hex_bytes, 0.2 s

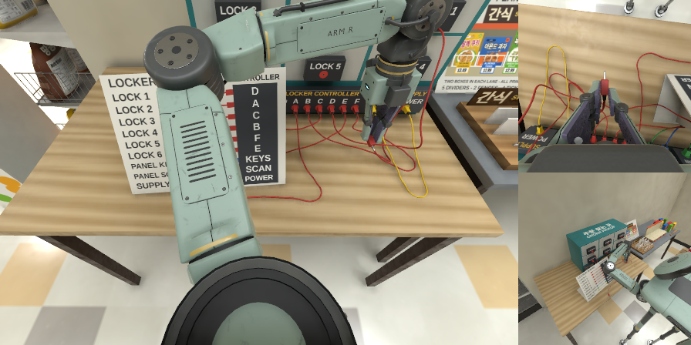R 259 387 406, 8 99 -7, -99 7 -11, 12. Base. Head 0 53. Camera 562, 0 80 60, 100 0 0

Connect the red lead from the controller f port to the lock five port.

7B28586378AA6FD5BFFFC800800800800800
